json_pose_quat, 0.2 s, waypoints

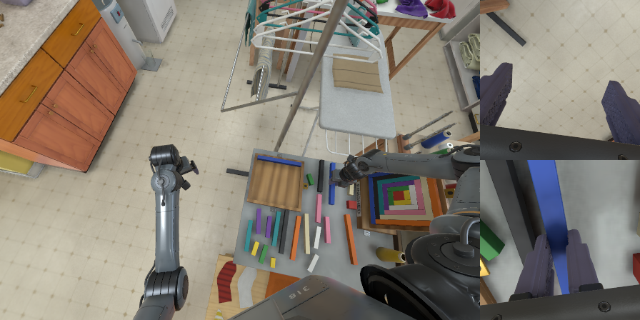R 233 -553 945, 0 0 -100, -58 -81 1, 18. L 502 99 1129, 0 0 -100, 0 100 0, 94. Base. Camera 211 -23 1864, 33 -15 -93, -41 -91 0
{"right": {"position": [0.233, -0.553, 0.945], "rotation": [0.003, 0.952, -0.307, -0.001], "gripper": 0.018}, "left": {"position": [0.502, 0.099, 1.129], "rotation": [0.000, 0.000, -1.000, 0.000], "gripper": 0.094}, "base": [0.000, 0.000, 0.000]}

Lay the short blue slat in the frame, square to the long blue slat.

{"right": {"position": [0.240, -0.543, 0.959], "rotation": [0.002, 0.952, -0.307, -0.002], "gripper": 0.000}, "left": {"position": [0.502, 0.100, 1.129]}}
